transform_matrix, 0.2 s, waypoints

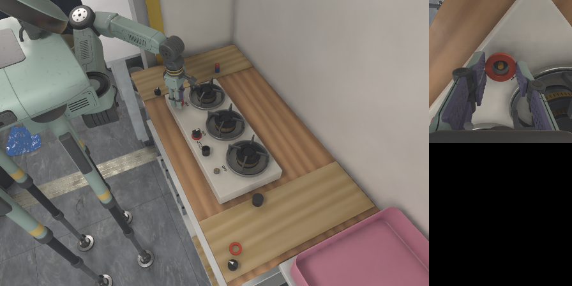R 530 13 902, 0 0 -100, 85 53 0, 38. Base. Camera 145 -810 1763, 34 51 -79, 82 -57 -1
matrix: -0.526 0.850 0.001 0.530 0.850 0.526 0.002 0.013 0.001 0.002 -1.000 0.902; gripper: 0.038
base: 0.000 0.000 0.000

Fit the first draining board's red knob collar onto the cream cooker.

matrix: -0.517 0.856 0.003 0.530 0.856 0.517 -0.002 0.013 -0.003 0.001 -1.000 0.896; gripper: 0.029
